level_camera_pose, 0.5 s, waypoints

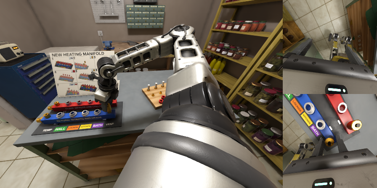R -168 337 331, -23 97 6, 25 0 97, 39. L -359 109 -195, 0 100 0, 47 0 88, 110. Base. Head -62 38. Camera 427, 0 62 78, 100 0 0
R458584333477597506525500597039 L410527201500600500547500588110 B500500500 E500500

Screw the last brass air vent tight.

R458584333487599491441500581039
